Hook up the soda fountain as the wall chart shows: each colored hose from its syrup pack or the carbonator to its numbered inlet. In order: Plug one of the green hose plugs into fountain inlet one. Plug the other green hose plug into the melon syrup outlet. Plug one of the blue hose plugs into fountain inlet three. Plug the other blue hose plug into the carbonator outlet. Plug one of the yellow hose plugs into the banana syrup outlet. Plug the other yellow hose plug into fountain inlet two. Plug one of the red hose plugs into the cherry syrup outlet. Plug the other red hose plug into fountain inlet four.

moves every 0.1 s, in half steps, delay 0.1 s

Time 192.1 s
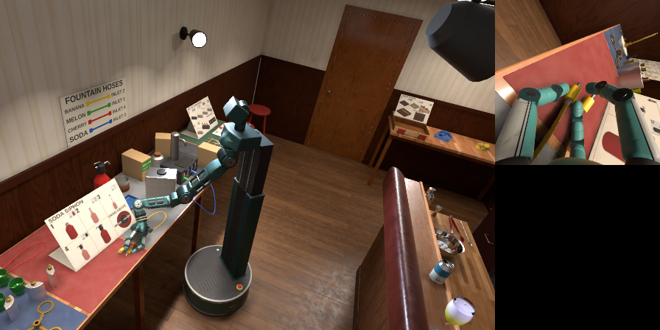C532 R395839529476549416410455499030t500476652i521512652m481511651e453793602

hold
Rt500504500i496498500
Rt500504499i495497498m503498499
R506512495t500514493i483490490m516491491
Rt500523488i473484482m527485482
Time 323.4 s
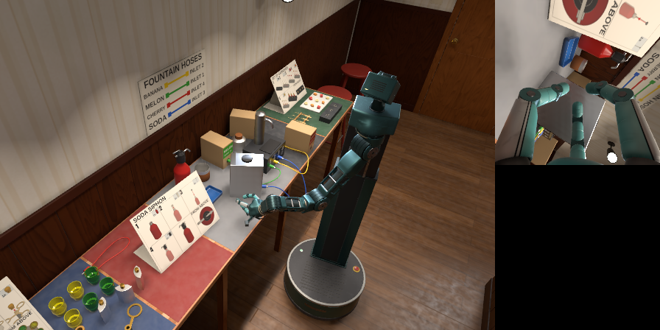C540 R504819563432532566482405527032t500476653i521512652m479512653e598804556

R487482399510422478500
R494482397510422482500
R504482395510422487500
R514480397508422491500
R521478400509422495500
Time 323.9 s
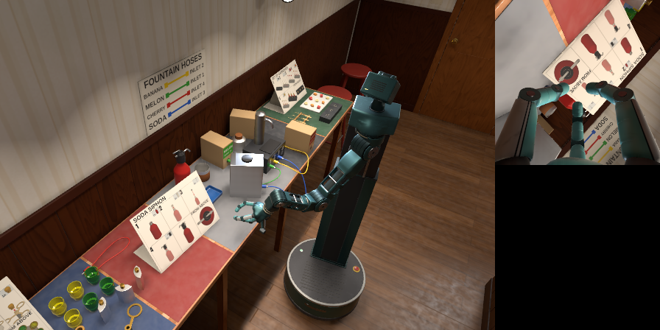C540 R501815534411544511455411495032t500476653i521512652m479512653e598803554

R528478405510422498500
R538476407511420500500
R545474411510420502500
R554472415510418507500
R562472422510416511500
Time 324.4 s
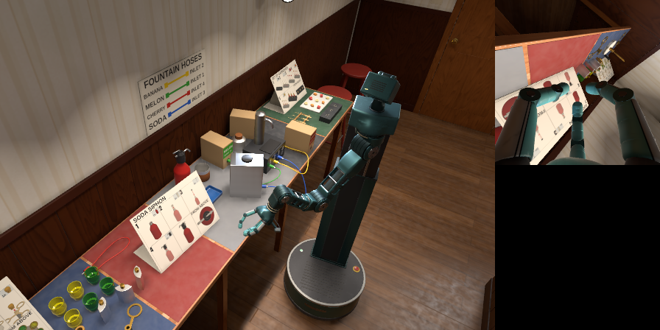C540 R510809507425547453471414459032t500476653i521512652m479512653e597802553

R569472432511416516500
R572472440510416517500
R574474449511416520500
R577474459511416524500
R574476471510418528500
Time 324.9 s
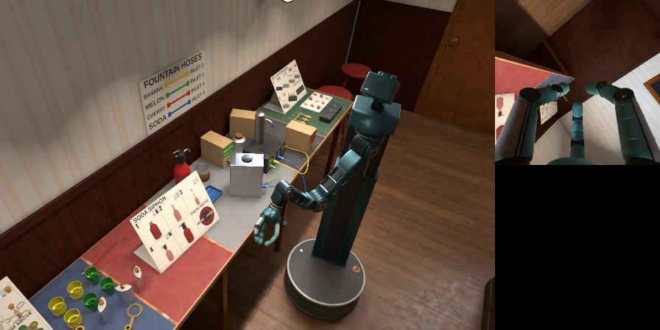C540 R529801489470547417521418446032t500476653i521512652m479512653e596801552

R572480481509420530500
R567484492509420534500
R562486498508420536500
R552490505507424538500
R544494510506424542500
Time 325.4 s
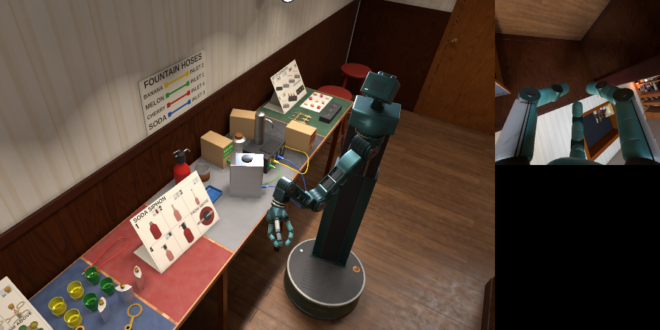C540 R549796484519554418574437476032t500476653i521512652m479512653e594799550

R534496517506426546500
R524496519505430548500
R514498517503440543500
R505498513501452533500
R500500509500472520500
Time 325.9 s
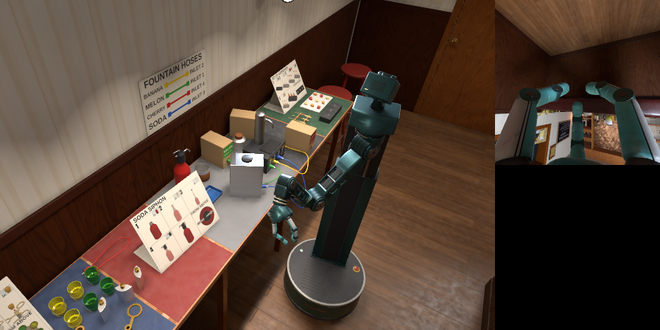C540 R558796489540571441592472528032t500476653i521512652m479512653e592797549

hold
hold
hold
B501500500
B506500499
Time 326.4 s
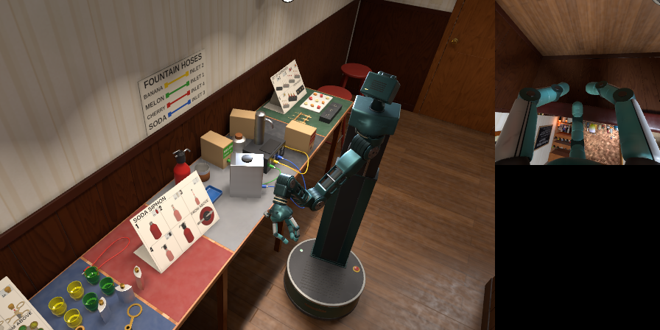C540 R558796490540574446590480539032t500476653i521512652m479512653e591796549

B513500497
B521500494
B528500492
B535500490
B542499488
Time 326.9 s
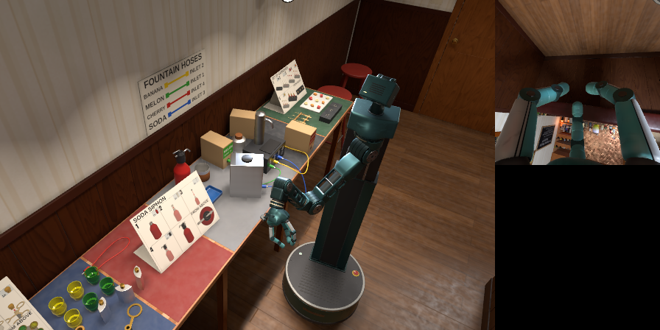C540 R552796482539574446590480538032t500476653i521512652m479512653e588796543

B548499487
B553499487
B558499487
B563499484
B567499484
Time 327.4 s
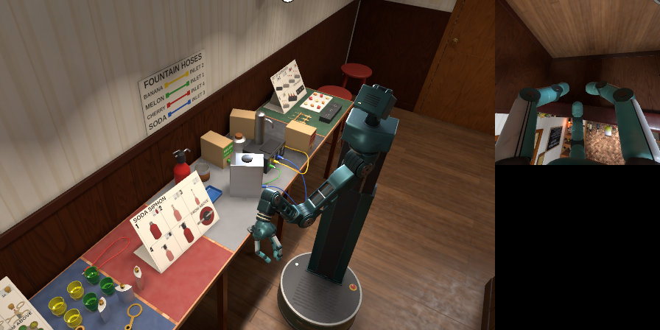C540 R536796463537574444592480533032t500476653i521512652m479512653e575796522

B570499483
B572499482
B573499481
B574499481
B574499481
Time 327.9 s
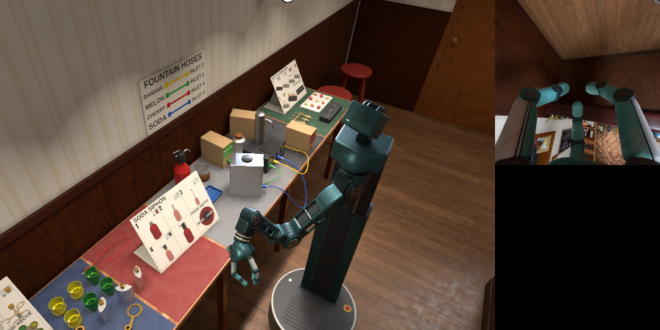C540 R512796436533574442594480527032t500476653i521512652m479512653e556796493

B574498480
B572498481
B569499484
B567499485
B563499484
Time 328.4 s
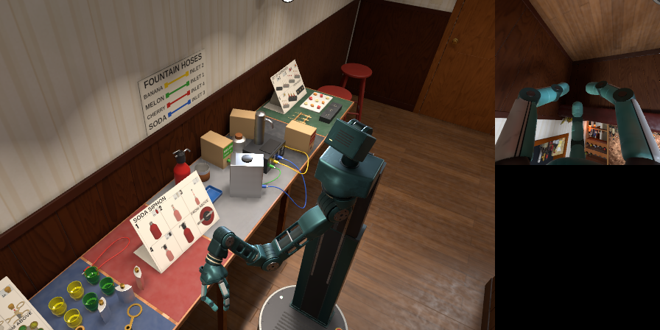C540 R486796411529574440596480521032t500476653i521512652m479512653e533796465

B558499485
B553499487
B548499488
B541499490
B535499492
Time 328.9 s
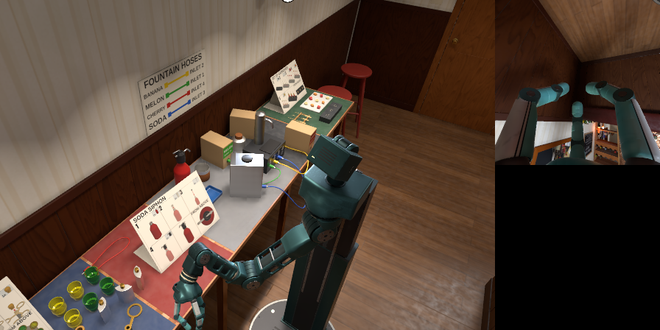C540 R466796393526574438597479515032t500476653i521512652m479512653e515796444

B528500494
B521500496
B513500497
B506500497
B504500495
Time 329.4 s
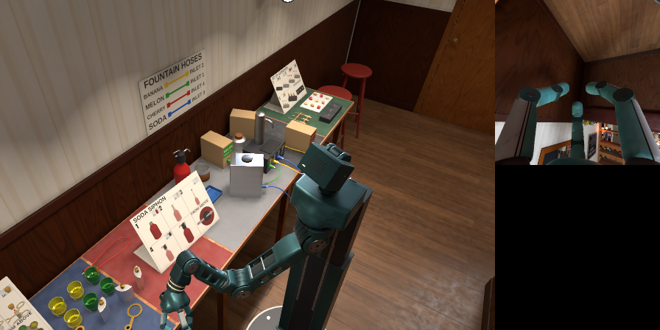C540 R457796386525574438597479514032t500476653i521512652m479512653e506796435

B510500488
B519499479
B527499471
B534499465
B542498458
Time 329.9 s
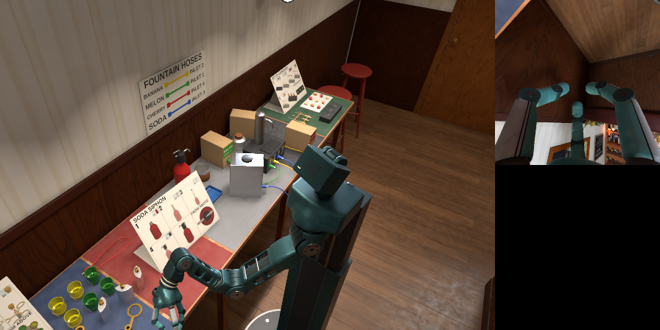C540 R447796388520574436598480507032t500476653i521512652m479512653e500796433

R499500502 B549498450
R498500504 B555497444
B560497438
B564496433
B568495429
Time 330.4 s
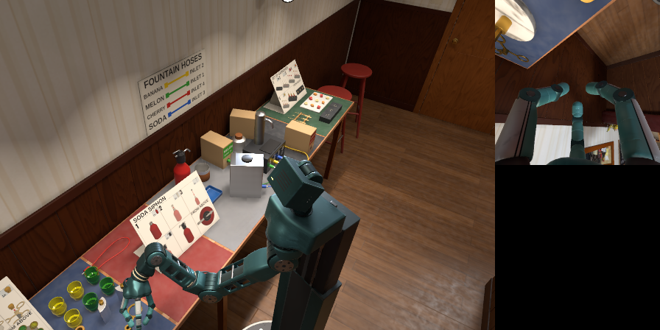C540 R415796396507574433597480487032t500476653i521512652m479512653e477796429

B571495426
B572495426
B573495424
B573494424
B572495426
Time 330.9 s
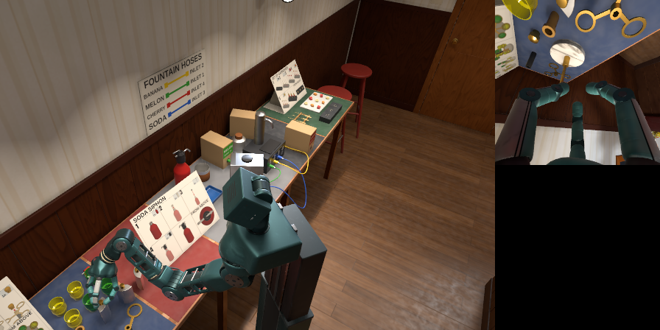C540 R376796416488574434590480461032t500476653i521512652m479512653e445796431

B569495429
B565495432
B562495435
B557496442
B552497449
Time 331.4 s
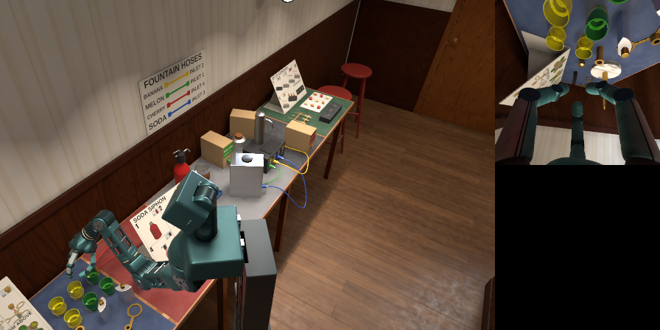C540 R345796445472574439577480439032t500476653i521512652m479512653e416796442

B545497455
B538498461
B530498470
B523499480
R503498497 B514499488
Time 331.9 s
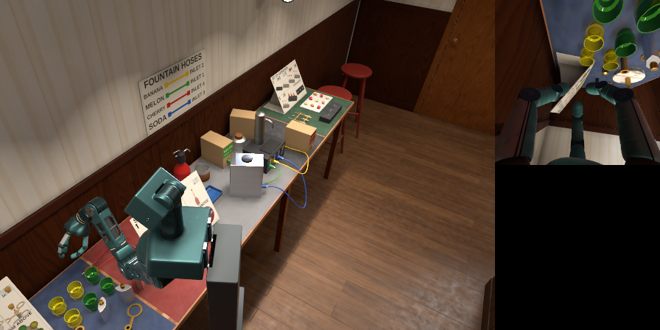C540 R331796465463574444566479428032t500476653i521512652m479512653e399796452

B506499496
hold
hold
hold
hold
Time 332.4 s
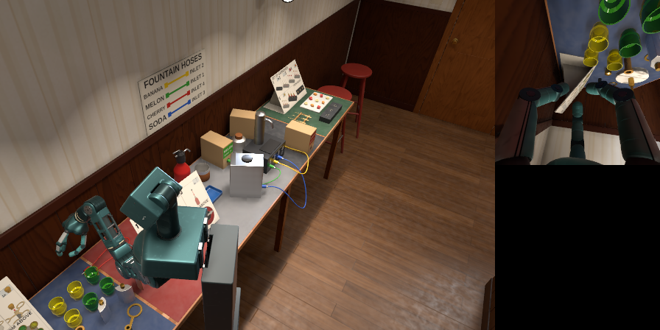C540 R329796466462574445566480427032t500476653i521512652m479512653e396796453

hold
R498500499
hold
hold
R495522517502504494500 B500500500
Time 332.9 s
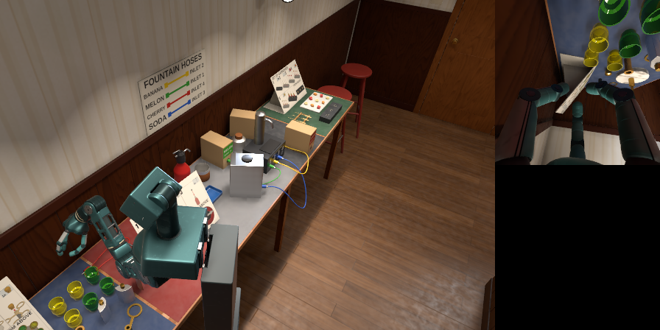C540 R329796466462574445565480427032t500476653i521512652m479512653e397796453

R489546536502508490500
R485570550502510486500
R488588558502510486500
R498600556498508488500
R507604549494504493500
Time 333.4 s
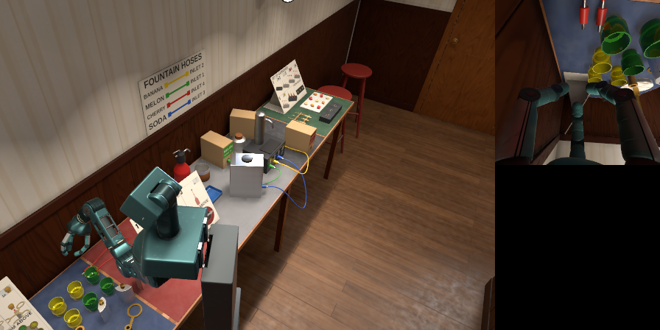C540 R327812477466578448558474423032t500476653i521512652m479512653e397796454

R516608539491498496500
R520606530491496500500
R516590518493496501500
R511568509497496501500
R505538504499498502500
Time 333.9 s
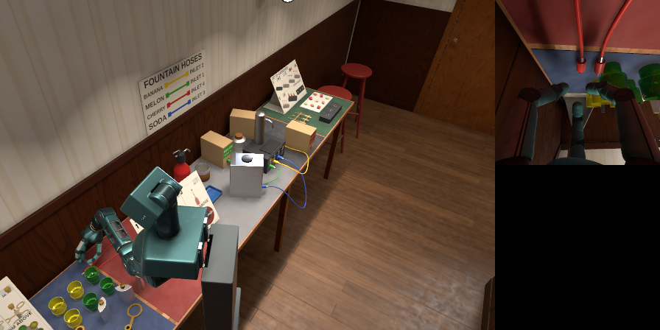C540 R330838485470574441560466427032t500476653i521512652m479512653e401797457

R502516501
hold
hold
R499520487500502500500
R500540476500504500500
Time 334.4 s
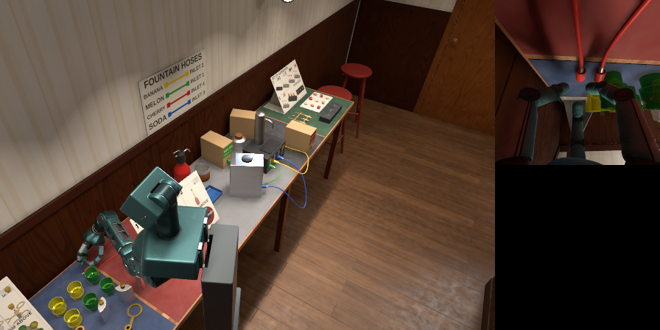C540 R331841485469574441560467427032t500476653i521512652m479512653e402797457

R500546480
R499540493
R501532498
R501524498
R503518497t500498501i501501501
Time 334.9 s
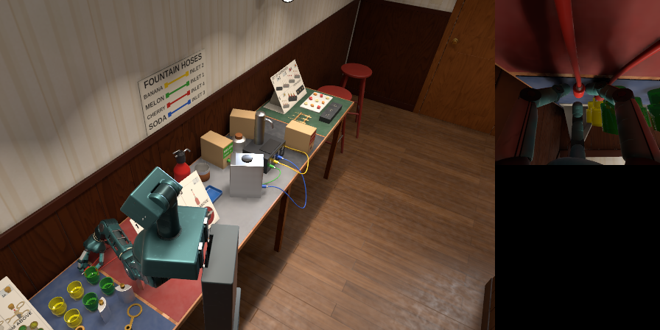C540 R330850483467574441559467426029t500478651i520511651m479512653e403800454

Rt500499501i500500501m501499499
R503518497500500496500t500510496i486492493m517490491
Rt500522488i472484481m532482479
Rt500528482i464479470m537479469
R504508495t500526484i466480472m528484477
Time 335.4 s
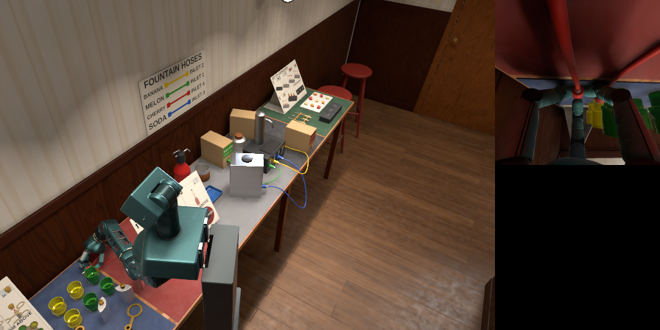C540 R330851483467574442559468426015t500484649i515509649m489507648e403800454

R503502497i468481473m528484478
R503494497t500525485i468481474m527485479
R503486497t500524485i469481475
R501476498t500522487i472483478m523487482
R500468500t500516492i478486485m517490489
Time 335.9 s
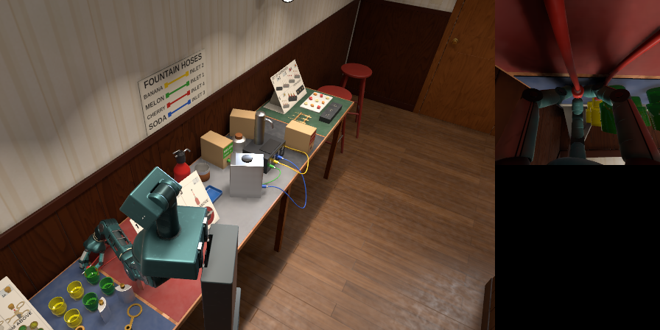C540 R331849482468574441558467426013t500484649i515508649m490506648e403801453

R500466500t500517491i478485484m517490488
R500470500i477485484
R500480500t500518490i477484483m518490487
Ri477484483
Ri477484483
